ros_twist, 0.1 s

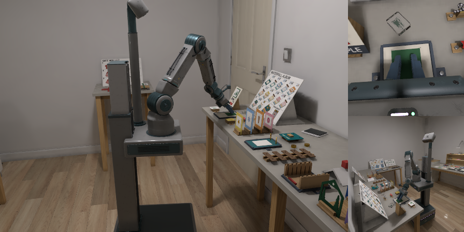R 521 333 30, 63 9 -77, 14 -99 -1, 20. Base. Camera 90 -1500 564, 3 96 -29, 100 -4 -3

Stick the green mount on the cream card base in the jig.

twist: {linear: {x: 0.000, y: 0.000, z: -0.007}, angular: {x: 0.00, y: 0.00, z: 0.00}}
gripper: {position: 0.020}
cmd_vel: {linear: {x: 0.000, y: 0.000}, angular: {z: 0.00}}
